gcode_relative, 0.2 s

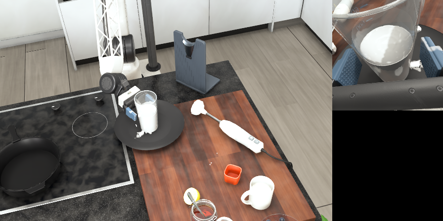R 653 15 127, 84 50 -21, 52 -86 0, 94. Camera 1868 -100 1283, -71 12 -69, 23 97 -7

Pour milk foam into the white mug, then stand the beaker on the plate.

G91 G1 X-27.1 Y-16.0 Z11.0
